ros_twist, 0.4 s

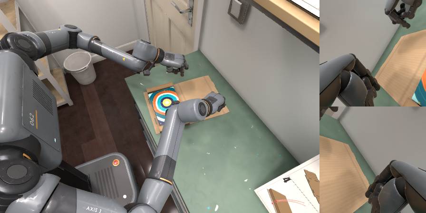R 687 -74 55, 28 -3 -96, 85 47 23, 0, tips 24 44 81, 23 47 124, 6 44 75, -13 40 67. L 648 156 63, 37 2 -93, -83 46 -32, 0, tips 23 -44 81, 24 -48 124, 6 -44 75, -13 -40 67. Base. Camera 368 -411 756, 14 53 -84, 93 -36 -6

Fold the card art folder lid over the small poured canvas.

right_twist: {linear: {x: 0.022, y: -0.070, z: -0.053}, angular: {x: -0.12, y: -0.22, z: -0.53}}
right_gripper: {position: 0.000}
right_thumb: {thumb_x: 0.000, thumb_y: 0.000, thumb_z: 0.000}
right_index: {index_x: 0.000, index_y: 0.000, index_z: 0.000}
right_middle: {middle_x: 0.000, middle_y: 0.000, middle_z: 0.000}
right_ring: {ring_x: 0.000, ring_y: 0.000, ring_z: 0.000}
left_twist: {linear: {x: 0.146, y: 0.039, z: -0.072}, angular: {x: 0.14, y: -0.03, z: 0.23}}
left_gripper: {position: 0.000}
left_thumb: {thumb_x: 0.000, thumb_y: 0.000, thumb_z: 0.000}
left_index: {index_x: 0.000, index_y: 0.000, index_z: 0.000}
left_middle: {middle_x: 0.000, middle_y: 0.000, middle_z: 0.000}
left_ring: {ring_x: 0.000, ring_y: 0.000, ring_z: 0.000}
cmd_vel: {linear: {x: 0.000, y: 0.000}, angular: {z: 0.000}}
